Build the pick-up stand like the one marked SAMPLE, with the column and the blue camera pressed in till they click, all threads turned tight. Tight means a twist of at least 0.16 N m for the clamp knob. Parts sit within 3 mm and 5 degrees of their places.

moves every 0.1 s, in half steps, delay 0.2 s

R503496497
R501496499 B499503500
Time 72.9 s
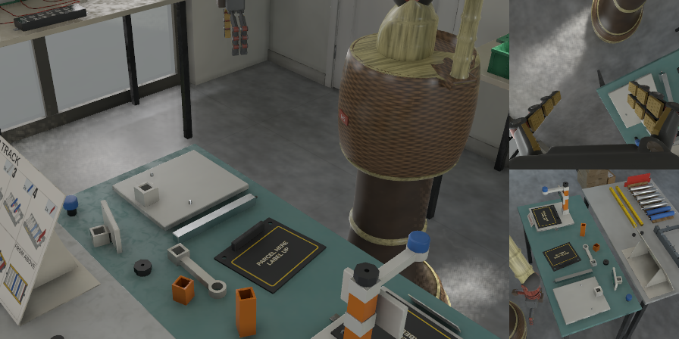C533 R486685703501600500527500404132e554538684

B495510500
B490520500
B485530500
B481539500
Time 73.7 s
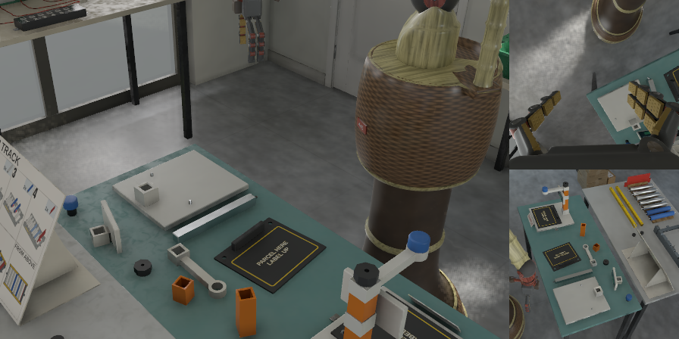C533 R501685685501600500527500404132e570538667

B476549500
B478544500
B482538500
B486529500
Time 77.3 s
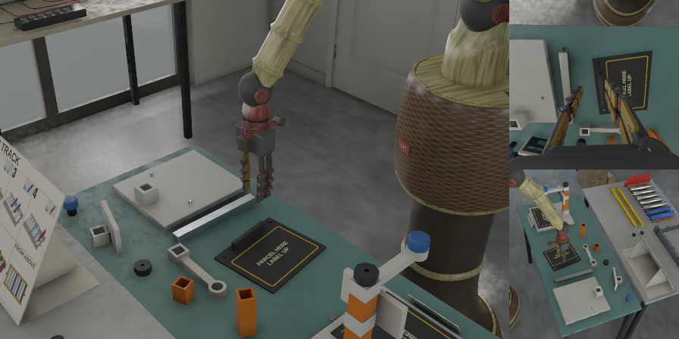C533 R501734576501600501573500431048e558579597

R492550464
R497534484
R500514497497498503500
R500502503
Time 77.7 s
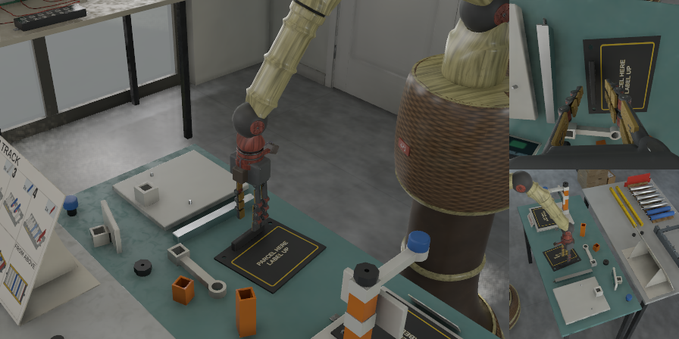C533 R498745567501600501576500435048e555589590

hold
hold
hold
hold
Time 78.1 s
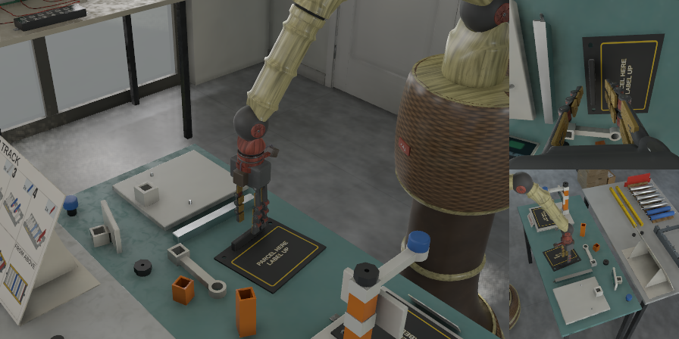C533 R498746567500600500577501436048e554590591

hold
R503494503
R504492504
hold
hold
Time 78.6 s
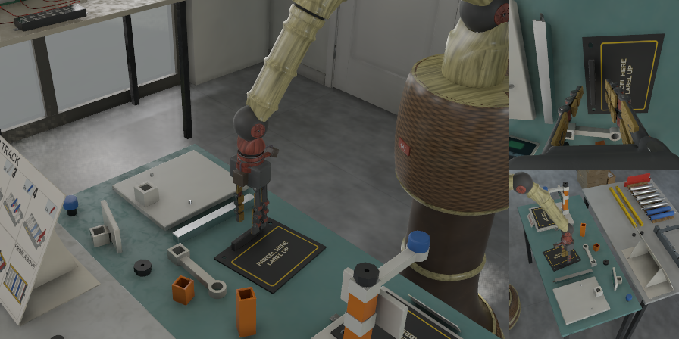C533 R498745567500600500577501436048e555589591

hold
R498510504499500499500
R497526506499502499500
R498542507
R498548504500500500480
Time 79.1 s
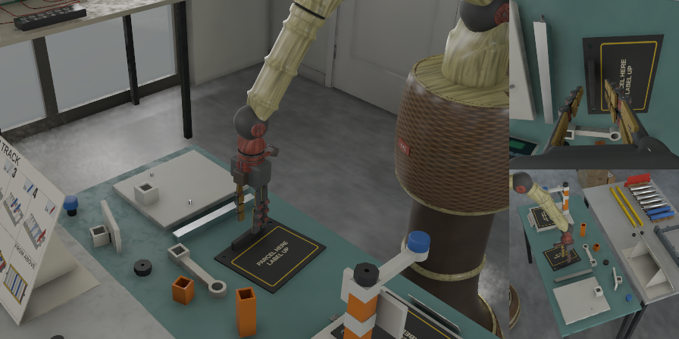C533 R498747568500600500577500436048e553592591

R500542503500500500500
R503532503500500500460
R501514501499500501460
R501502501499500501460
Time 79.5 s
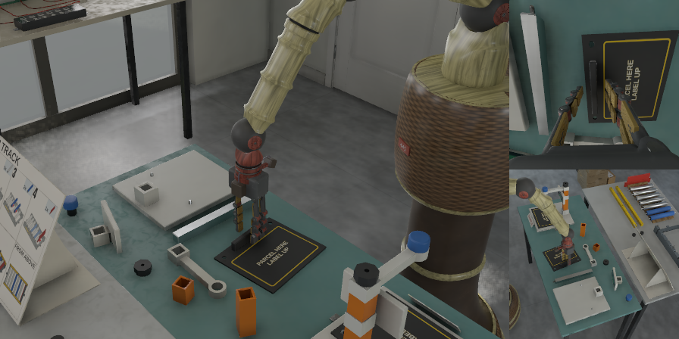C533 R498756568501600500576499435048e551599590

R501496504500500500461
R503496503500500500500
hold
hold
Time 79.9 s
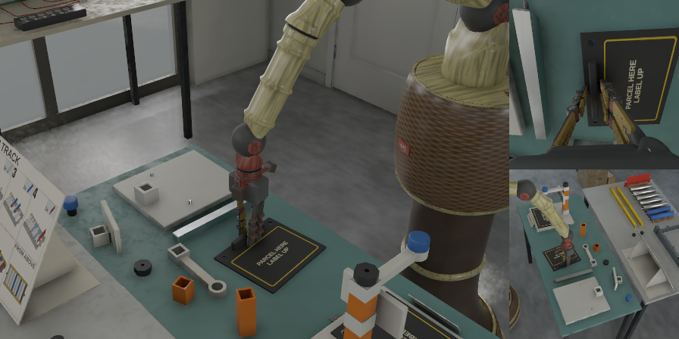C533 R498757568501600500576499435018e551600590

hold
hold
hold
R500494503
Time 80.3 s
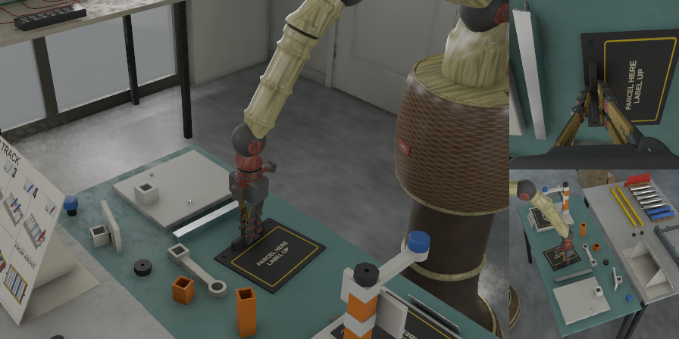C533 R498758568501600500576499435014e551600590

R500482503
R498466504
R487454515500498500500
R467450532499490499500
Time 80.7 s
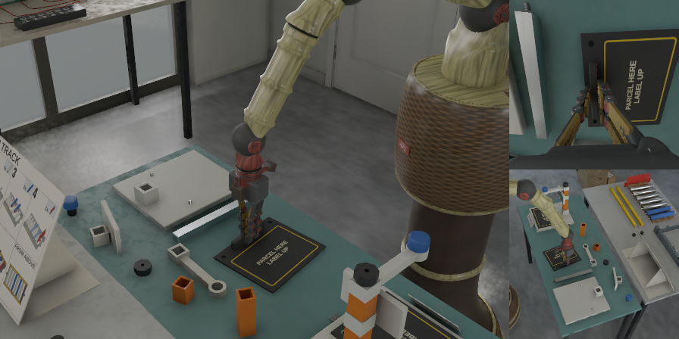C533 R498755568500600500576500435014e552598591

R441456557499472499500
R419464574499454499500
R408472583500438500500
R409478585500430500500
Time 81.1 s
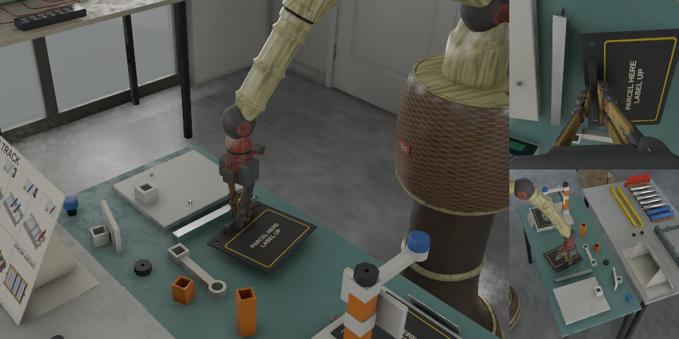C533 R487747578501600500587499450014e549595598

R411478583500426503500
R411478583500426503500
R411478583500424503500
R411480583500424500500
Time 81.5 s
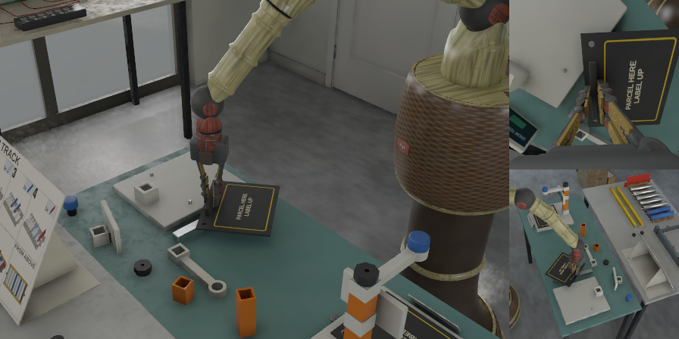C533 R469744594501600500600499498014e543600609

R411486583500426500500
R413492579499430501500
R423500570500440503500
R441510557500452503500
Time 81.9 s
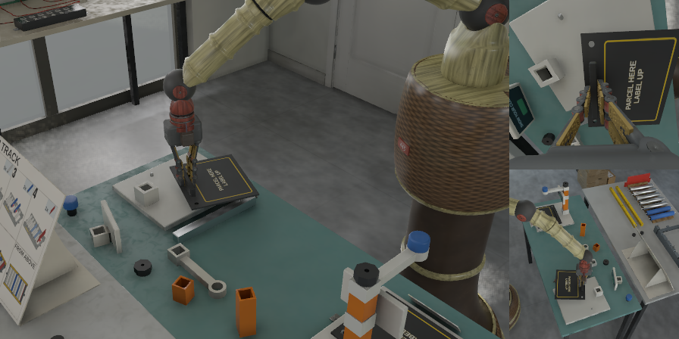C533 R451742611502600499588499548014e537612619

R464518535501470501500
R484520518501486501500
R497512503
R503500500
